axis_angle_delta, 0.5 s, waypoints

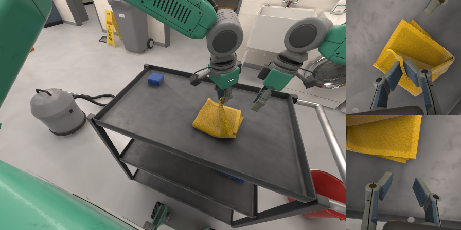R 554 -99 910, -9 11 -99, 98 -17 -11, 38. L 515 14 929, 20 -21 -96, -73 -69 0, 3. Base. Head 23 47. Camera 117 29 1242, 62 26 -74, 39 -92 0

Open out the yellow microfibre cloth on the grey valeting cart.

right position: 1.2 6.3 -2.0; rotation: -0.69 0.35 0.63 6.7
left position: -0.6 1.9 0.9; rotation: -0.39 -0.32 -0.86 10.8; gripper: 0.0
base: 0.0 0.0 0.0
